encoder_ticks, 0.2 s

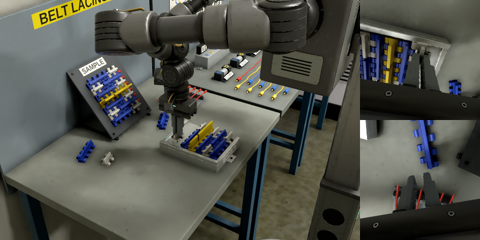R joints 84 -4 -123 69 -57 6 -127, 535 -27 68, 0 0 -100, 91 41 0, 14. L joints 83 20 -117 116 -66 -19 95, 389 153 87, 0 1 -100, 100 1 0, 5. Torso joints 905. Base. Camera -181 1057 815, 44 -71 -54, -85 -53 0
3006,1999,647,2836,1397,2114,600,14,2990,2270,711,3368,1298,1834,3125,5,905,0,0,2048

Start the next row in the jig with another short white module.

3006,1999,647,2837,1397,2111,601,14,2971,2250,712,3345,1305,1822,3117,0,905,0,0,2048
